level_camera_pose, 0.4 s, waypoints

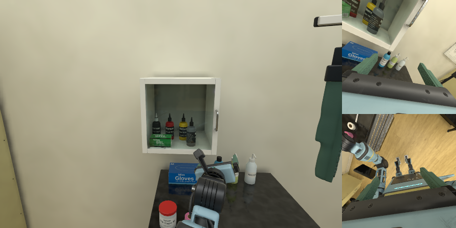R 163 66 76, 0 100 0, 66 0 -75, 110. L 171 306 567, 36 7 93, 88 -35 -31, 110. Camera 591, 0 22 98, 100 0 0
R541516269500600500566500425110 L543576392536507593588465469110

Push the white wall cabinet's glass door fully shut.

done
